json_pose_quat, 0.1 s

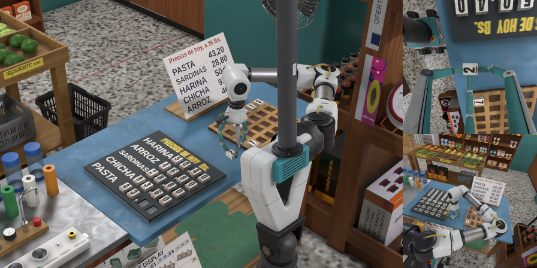R 407 -199 59, 0 0 -100, 82 -57 0, 26, tips 0 -25 199, 22 14 200, -6 3 199. Base. Camera -830 1106 1383, 60 -56 -57, -67 -74 1
{"arm": {"position": [0.407, -0.199, 0.059], "rotation": [0.001, 0.885, 0.466, -0.001], "gripper": 0.026, "thumb": [0.000, -0.025, 0.199], "index": [0.022, 0.014, 0.200], "middle": [-0.006, 0.003, 0.199]}, "base": [0.000, 0.000, 0.000]}

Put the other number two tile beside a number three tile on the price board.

{"arm": {"position": [0.418, -0.113, 0.060], "rotation": [-0.001, 0.789, 0.614, -0.002], "gripper": 0.011, "thumb": [0.000, -0.014, 0.196], "index": [0.011, 0.000, 0.195], "middle": [-0.005, 0.002, 0.199]}}
